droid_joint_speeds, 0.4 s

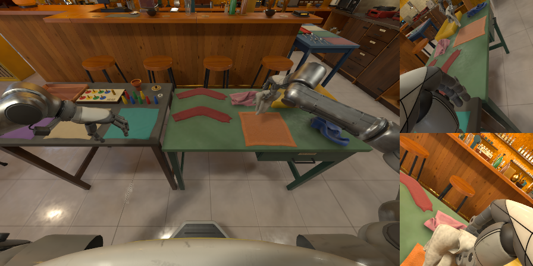R joints 43 66 -41 112 40 -62 53, 712 -341 1013, 21 1 -98, 98 5 21, 15, tips 17 42 135, 25 68 136, 6 78 134, -12 68 131. L joints 8 87 -4 135 99 -58 -15, 461 342 1000, 0 0 -100, -50 87 0, 69, tips 12 -8 134, 25 -94 135, 7 -93 135, -11 -94 131. Torso joints 720. Base. Head 0 50. Camera 132 0 1414, 64 0 -77, 0 -100 0

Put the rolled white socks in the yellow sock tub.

[0.00, 0.00, 0.00, -0.02, 0.01, 0.01, -0.01, 1.00, 0.000, 0.000, 0.000, 0.000, 0.000, 0.000, 0.000, 0.000, 0.000, 0.000, 0.000, 0.000, 0.04, -0.01, -0.03, 0.00, -0.01, -0.01, 0.01, 0.33, 0.000, 0.000, 0.000, 0.000, 0.000, 0.000, 0.000, 0.000, 0.000, 0.000, 0.000, 0.000, 0.000, 0.021, -0.042, 0.001, 0.00, 0.00]
